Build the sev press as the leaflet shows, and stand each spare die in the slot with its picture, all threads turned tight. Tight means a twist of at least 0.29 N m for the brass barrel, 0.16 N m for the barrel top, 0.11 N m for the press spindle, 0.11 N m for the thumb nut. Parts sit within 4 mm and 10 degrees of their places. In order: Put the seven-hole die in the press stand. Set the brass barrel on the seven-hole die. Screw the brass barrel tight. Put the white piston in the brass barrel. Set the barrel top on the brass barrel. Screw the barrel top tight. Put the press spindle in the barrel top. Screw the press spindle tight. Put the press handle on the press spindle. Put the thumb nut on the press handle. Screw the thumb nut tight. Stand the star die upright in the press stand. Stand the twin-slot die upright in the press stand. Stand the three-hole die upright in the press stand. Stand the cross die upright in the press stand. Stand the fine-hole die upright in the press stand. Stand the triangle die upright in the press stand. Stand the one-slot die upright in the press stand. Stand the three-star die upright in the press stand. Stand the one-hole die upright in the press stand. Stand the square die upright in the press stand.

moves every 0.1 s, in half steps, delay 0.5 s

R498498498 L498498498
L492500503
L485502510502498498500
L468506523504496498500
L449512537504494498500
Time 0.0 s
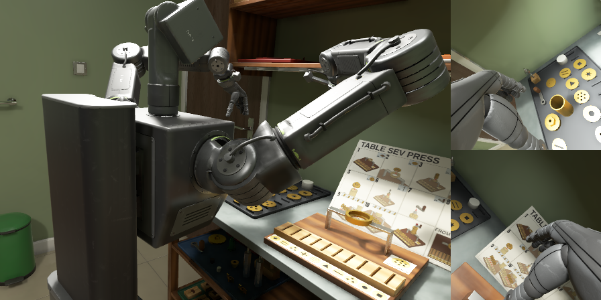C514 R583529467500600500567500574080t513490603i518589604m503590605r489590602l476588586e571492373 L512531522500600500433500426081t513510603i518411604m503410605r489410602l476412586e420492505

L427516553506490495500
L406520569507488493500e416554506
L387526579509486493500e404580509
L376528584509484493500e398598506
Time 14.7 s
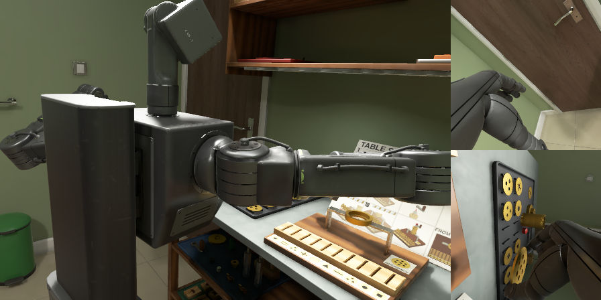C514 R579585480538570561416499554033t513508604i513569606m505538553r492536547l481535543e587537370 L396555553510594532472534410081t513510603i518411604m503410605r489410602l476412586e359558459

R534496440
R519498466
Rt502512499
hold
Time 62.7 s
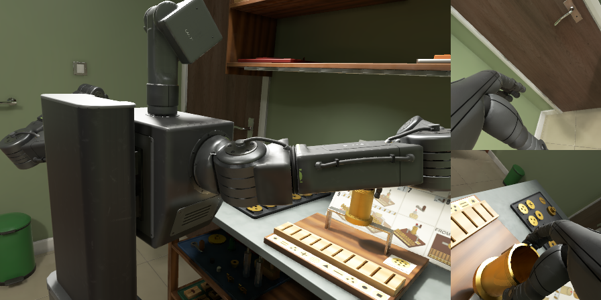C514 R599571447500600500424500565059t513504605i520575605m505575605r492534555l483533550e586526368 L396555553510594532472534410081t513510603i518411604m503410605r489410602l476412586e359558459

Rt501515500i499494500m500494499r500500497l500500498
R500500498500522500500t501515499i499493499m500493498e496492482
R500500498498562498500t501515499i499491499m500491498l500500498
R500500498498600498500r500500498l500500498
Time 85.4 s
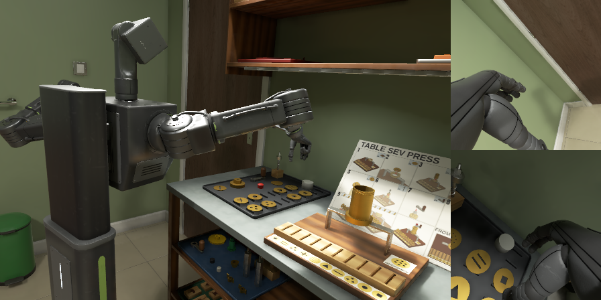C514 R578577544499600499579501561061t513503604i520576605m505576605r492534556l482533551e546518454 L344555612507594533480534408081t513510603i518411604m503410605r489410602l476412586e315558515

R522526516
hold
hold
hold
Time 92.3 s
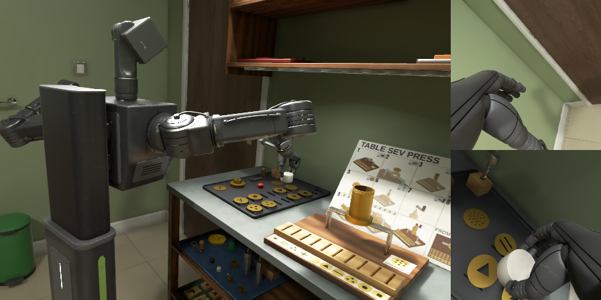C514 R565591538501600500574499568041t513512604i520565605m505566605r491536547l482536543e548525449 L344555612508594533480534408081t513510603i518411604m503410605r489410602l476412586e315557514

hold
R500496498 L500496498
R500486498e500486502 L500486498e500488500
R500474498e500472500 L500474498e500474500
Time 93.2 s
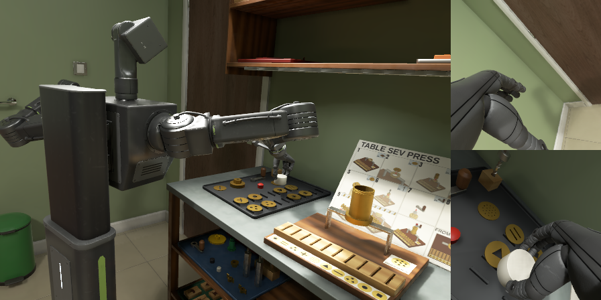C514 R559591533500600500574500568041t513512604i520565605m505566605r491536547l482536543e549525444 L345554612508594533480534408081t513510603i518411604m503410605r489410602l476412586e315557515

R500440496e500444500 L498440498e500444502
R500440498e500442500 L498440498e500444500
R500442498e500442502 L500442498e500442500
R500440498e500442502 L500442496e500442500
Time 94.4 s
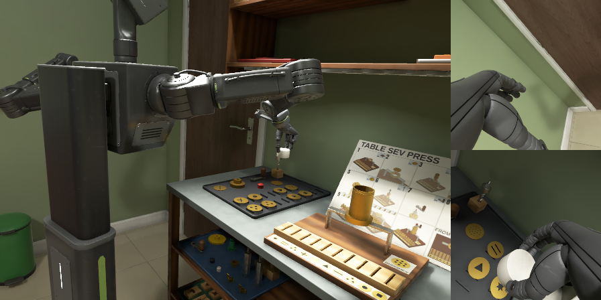C514 R559563533500600500574500568041t513512604i520565605m505566605r491536547l482536543e548498444 L344527612507594533480534408081t513510603i518411604m503410605r489410602l476412586e315530515

hold
hold
hold
R505496485
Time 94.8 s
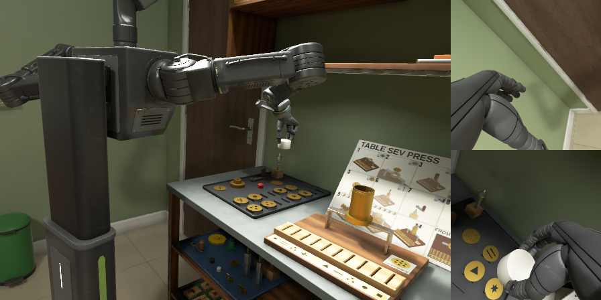C514 R559555533500600500574500568041t513512604i520565605m505566605r491536547l482536543e549489444 L345518612508594533480534408081t513510603i518411604m503410605r489410602l476412586e315521515

R509494471502502500500t500516498
R521492448
R533490424500502500500
R546490399500502502500
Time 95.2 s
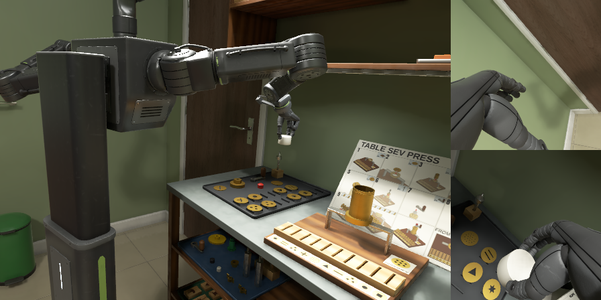C514 R559552533500600500574500568041t513512604i520565605m505566605r491536547l482536543e549485445 L345515612507594533480534408081t513510603i518411604m503410605r489410602l476412586e315517514

R555490378498504502500
R559494366
R561498361498504502500
R563502359500504502500
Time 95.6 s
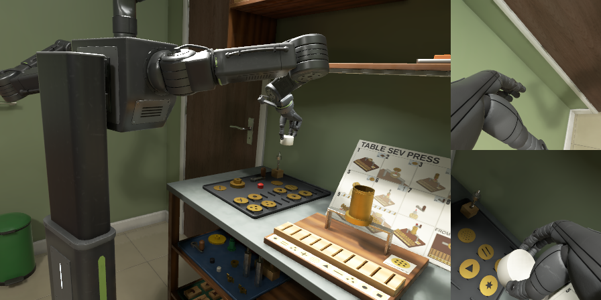C514 R561551528500600500574500567041t513511604i520565605m505566605r491536547l482536543e549486440 L344515612508594533480534408081t513510603i518411604m503410605r489410602l476412586e315517514

R563506361500506502500
R563508359
R563508359498504500500
R563510359498504500500
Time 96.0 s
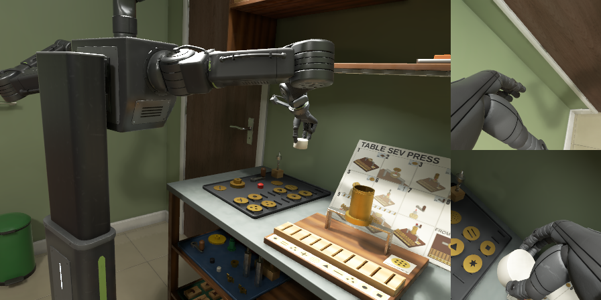C514 R570550509499600500575501566041t513511604i520565605m505566605r491536547l482536543e546491422 L345514612508594533480534408081t513510603i518411604m503410605r489410602l476412586e315517514

R561514361498504500500
R559520366498504502500e453534452
R558524372498504502500
R550528389500504500500
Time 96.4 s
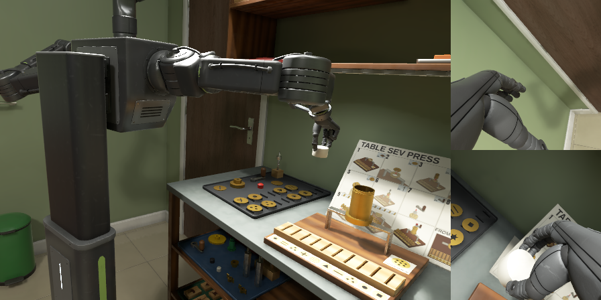C514 R581551486498600501577501564041t513511604i520565605m505566605r491536547l482536543e538499402 L345514612508594533480534408081t513510603i518411604m503410605r489410602l476412586e315517515

R541530408500504500500
R528524435
R518518460
R508510481
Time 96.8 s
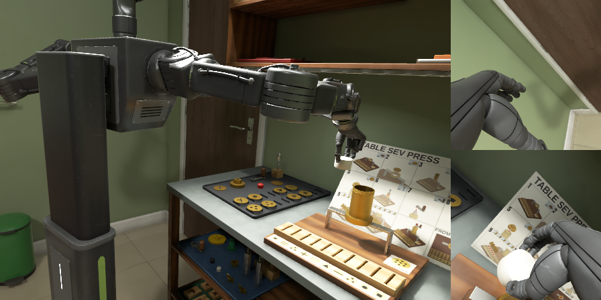C514 R591553463497600500578502562041t513511604i520565605m505566605r491536547l482536543e529506391 L345514612508594533480534408081t513510603i518411604m503410605r489410602l476412586e315517515

hold
R500500498
hold
hold
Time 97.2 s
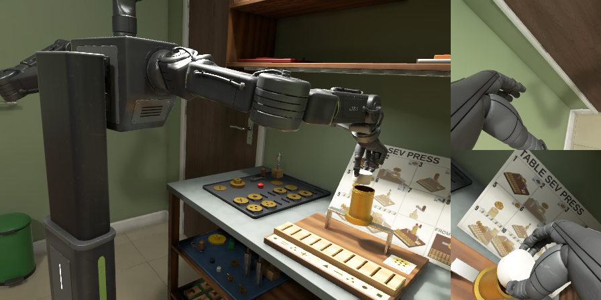C514 R598558448496600500579503561041t513511604i520565605m505566605r491536547l482536543e524509387 L345514612508594533480534408081t513510603i518411604m503410605r489410602l476412586e315517514

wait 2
R498500502
L498500500
Rt502516498
hold
R500498500
hold
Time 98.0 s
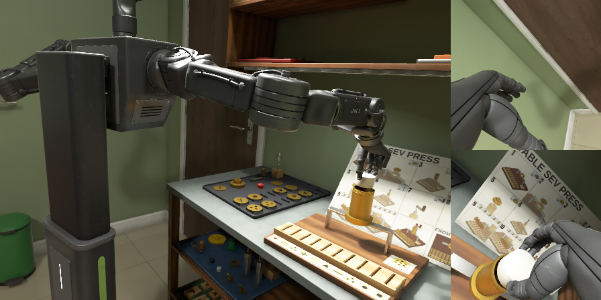C514 R599559447497600500580503561041t513511604i520565605m505566605r491536547l482536543e524509387 L345514612507594533480534408081t513510603i518411604m503410605r489410602l476412586e315517514

hold
R500500500500500498500
R500504500
R500506500498500496500
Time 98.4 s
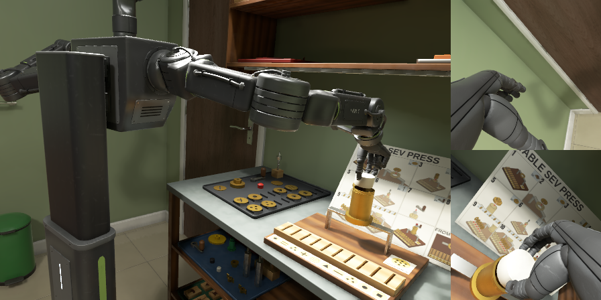C514 R599559447497600500580503561041t514511605i520565605m505566605r491536547l482536543e524509387 L345514612508594533480534408081t513510603i518411604m503410605r489410602l476412586e315517514

R500508500498500496500
R500510500
R500514500500500498500
R500518500
R500522498
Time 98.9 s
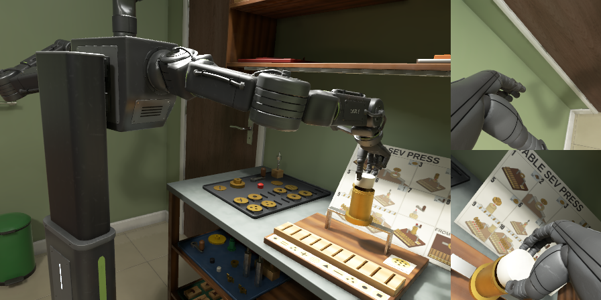C514 R599560447497600500580502561041t514511605i520565605m505566605r491536547l482536543e524509387 L345514612507594533480534408081t513510603i518411604m503410605r489410602l476412586e315517514

R500520498
R500516500
hold
R498504500t500516498m499492499
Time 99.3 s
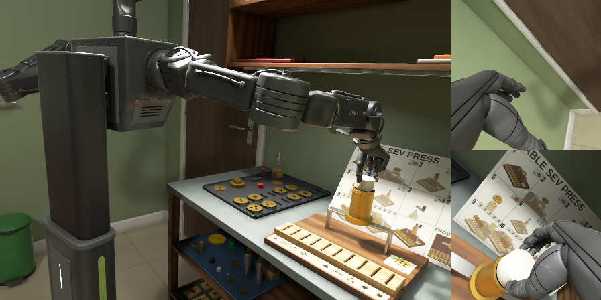C514 R599562447499600499580501561041t514511605i520565605m505566605r491536547l482536543e524509387 L344514612507594533480534408081t513510603i518411604m503410605r489410602l476412586e315517514

Re496510498
hold
hold
hold
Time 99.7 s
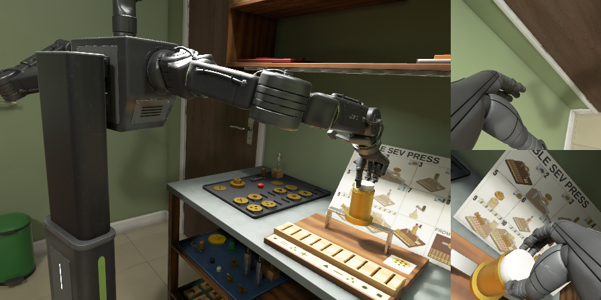C514 R600565447499600499580501561041t514511605i520565605m505566605r491536547l482536543e524508387 L345514612507594533480534408081t513510603i518411604m503410605r489410602l476412586e315517514

hold
Rt500508499i500496499m500496499
Rt500499500i500499500m500499500
Ri500501500m500501500
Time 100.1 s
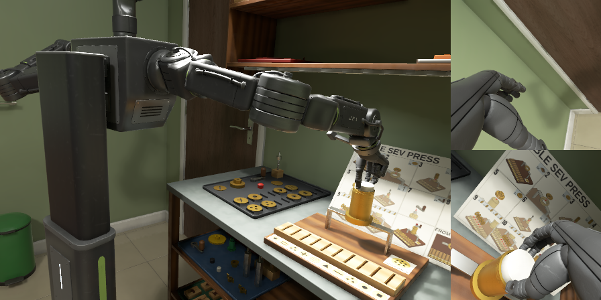C514 R599566447499600499580501561041t513512605i520565605m504566606r491536547l482536543e524509387 L344514612507594533480534408081t513510603i518411604m503410605r489410602l476412586e315517514

R500496500t500499500i500502500m500502500
R500488500t500499500i500503500m500503500
R498478500t500498500i500503500m500503500
R498472500t500494500i500507500m500507500r500498502l500499501
R498470498r500498505l501498503
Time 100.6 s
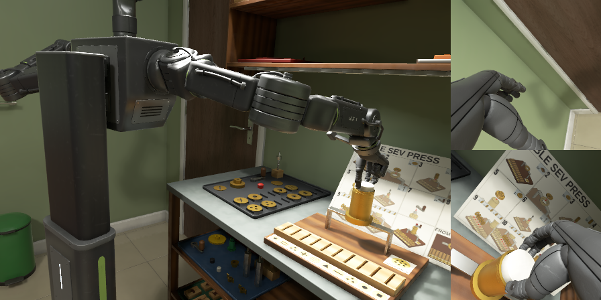C514 R599566447499600499580501561043t513510605i521565605m504566606r491536547l482536543e524510387 L345514612507594533480534408081t513510603i518411604m503410605r489410602l476412586e315517514

R500476498i499504500m501504499r500498505l501498505
Rt499499500m501501499r500500503l500499503
Rr500500502
Rr500500502l500500501
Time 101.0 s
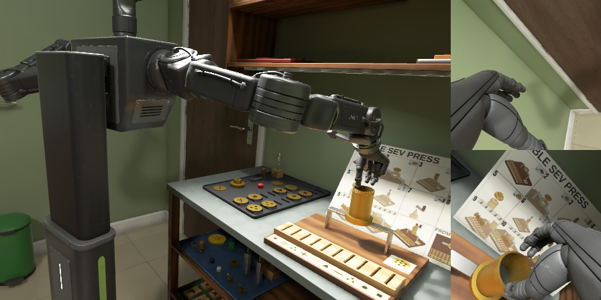C514 R599564447499600499580501561047t513509605i521568605m504569606r491536547l482536543e524509387 L344514612507594533480534408081t513510603i518411604m503410605r489410602l476412586e315517514

hold
Rr500500502l500500501
R495500507t500494500i500507500m500506500l500500501
R487502515500498500500t500492500i500508500m500508500l500500501
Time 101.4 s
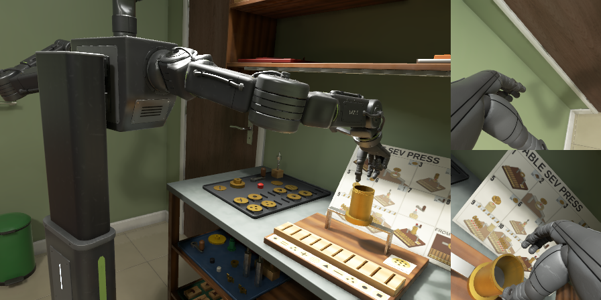C514 R599560447499600499580501561058t513504605i520574605m505575605r492534552l482533547e524509386 L344514612508594533480534408081t513510603i518411604m503410605r489410602l476412586e315517514

R473504535500494500500i500507500r500500501l500500501
R457506556500490500500
R441510580500488500500l501500501
R425514600502484500500e517490514
R415518615502482500500e529484525
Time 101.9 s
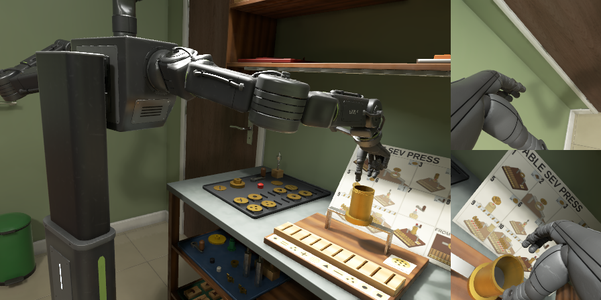C514 R599560447499600499580501561065t512501605i520578605m505578605r492534555l482533548e524509387 L344514612507594533480534408081t513510603i518411604m503410605r489410602l476412586e315517514

R409522621502482500500e538476535
R407528621500480500500e549468550
R407534621502480500500
R407540621502480502500
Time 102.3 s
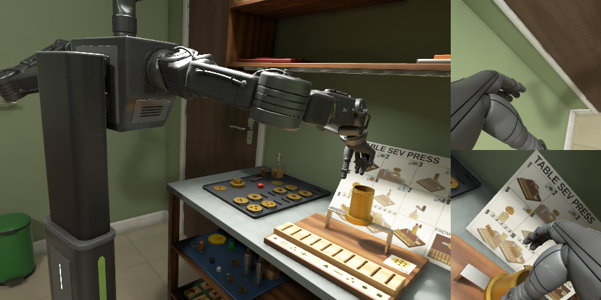C514 R592561457499600499576501565074t512496605i520583605m505583605r492534556l482533549e525508387 L344514612507594533480534408081t513510603i518411604m503410605r489410602l476412586e315517514

R407542621502480502500
R407542621502480502500e560486605 Le500502500
R407542620502480500500
R409542619502480500500
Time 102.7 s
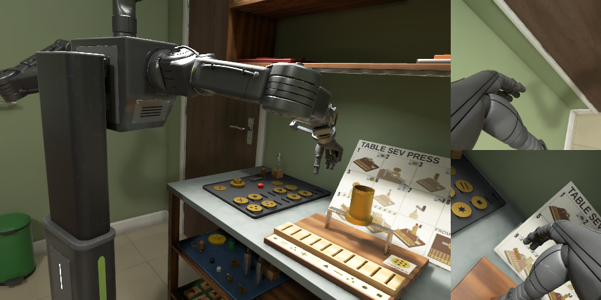C514 R577565477500600499569501572074t512496605i520583605m505583605r492534556l482533550e530505392 L344514612507594533480534408081t513510603i518411604m503410605r489410602l476412586e315517515

R409542621502480500500
R409542619502480500500
R409542619502480500500e522518643
R409544617502480500500
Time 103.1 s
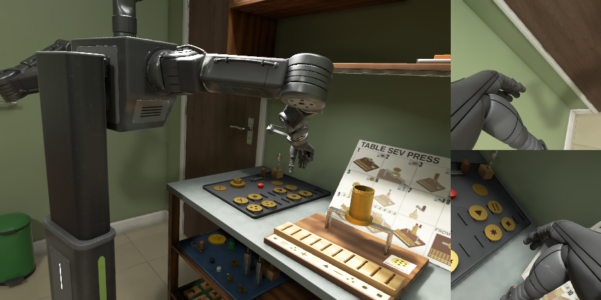C514 R562572497500600499560501580074t512496605i520583605m505583605r492534556l482533550e541500407 L344514612507594533480534408081t513510603i518411604m503410605r489410602l476412586e315517515

R411548617502480500500
R413552615500480500500
R414556613502482500500e475544635
R420556606502482500500
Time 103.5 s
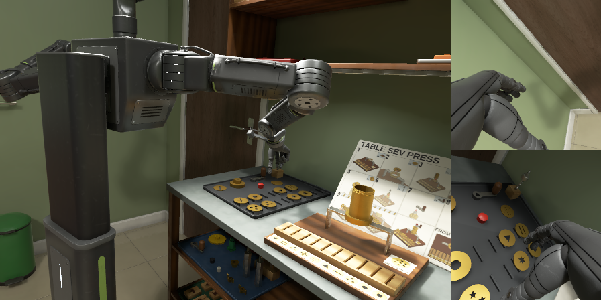C514 R547580518500600499551500586074t512496605i520583605m505583605r492534556l482533550e548502428 L344514612507594533480534408081t513510603i518411604m503410605r489410602l476412586e315517515

R429552593502484500500
R443542576502486500500
R461530552
R477518532502494500500
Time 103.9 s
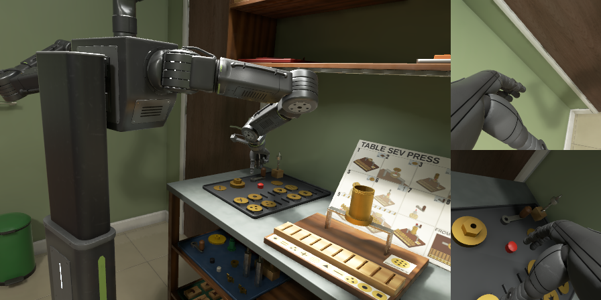C514 R532588537500600499540501591074t512496605i520583605m505583605r492534556l482533550e549507452 L344515612507594533480534408081t513510603i518411604m503410605r489410602l476412586e315517514

hold
hold
hold
hold
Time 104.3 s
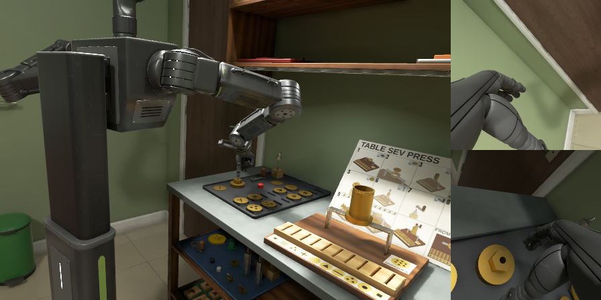C514 R520597553500600500532500595074t512496605i520583605m505583605r492534556l482533550e543514471 L344515613508594533480534408081t513510603i518411604m503410605r489410602l476412586e315517515

hold
hold
R504498496
R503498494
hold
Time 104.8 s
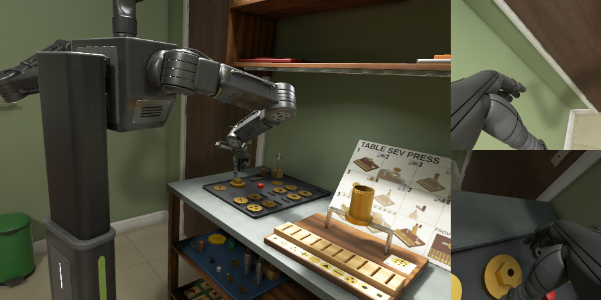C514 R518598556500600500530500595074t512496605i520583605m505583605r492534556l482533550e541516475 L344515612508594533480534408081t513510603i518411604m503410605r489410602l476412586e315517514

hold
R500500498
R500500498
hold
R500502498
R500510496
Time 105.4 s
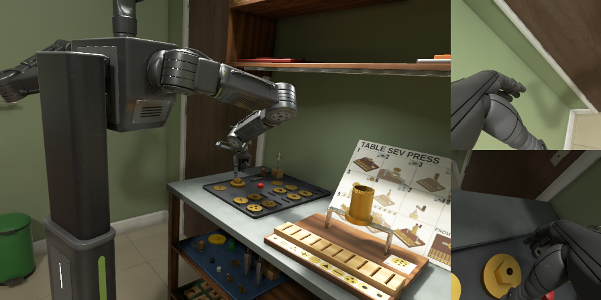C514 R519598556500600500530500595074t512496605i520583605m505583605r492534556l482533550e541516475 L344515612508594533480534408081t513510603i518411604m503410605r489410602l476412586e315517515

R498524496
R498538496e489522509
R498548498e485526513
R498550498
R500544496
R500530496
